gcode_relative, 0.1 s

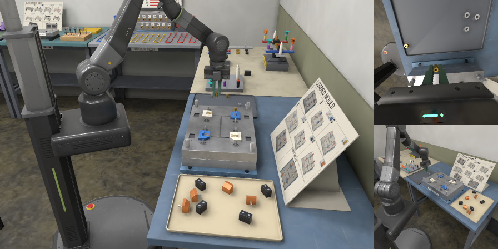R 578 -11 129, 0 0 -100, 92 -40 0, 12. Base. Camera 104 -1207 687, 23 84 -49, 96 -28 -2

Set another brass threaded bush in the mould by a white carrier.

G91 G1 X-16.2 Y-17.4 Z-0.2 A0.0 B0.0 C0.0 S0.0
